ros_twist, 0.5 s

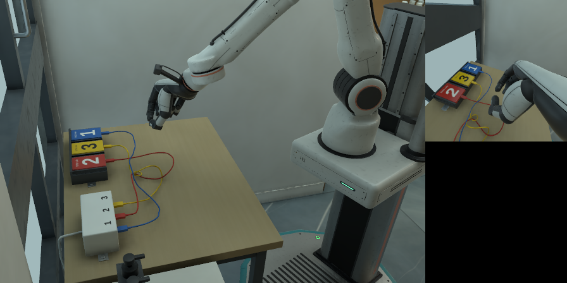R 499 -395 154, 40 -15 -90, -36 -93 0, 4, tips 24 48 154, 25 85 157, 9 62 105, -14 57 94, -30 56 84. Base. Camera 1055 572 773, -55 -66 -52, -78 62 4

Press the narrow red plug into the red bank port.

twist: {linear: {x: -0.032, y: 0.014, z: 0.029}, angular: {x: -0.04, y: -0.08, z: 0.01}}
gripper: {position: 0.003}
thumb: {thumb_x: 0.000, thumb_y: 0.000, thumb_z: 0.000}
index: {index_x: 0.000, index_y: 0.000, index_z: 0.000}
middle: {middle_x: 0.000, middle_y: 0.000, middle_z: 0.000}
ring: {ring_x: 0.000, ring_y: 0.000, ring_z: 0.000}
little: {little_x: 0.000, little_y: 0.000, little_z: 0.000}
cmd_vel: {linear: {x: 0.000, y: 0.000}, angular: {z: 0.000}}
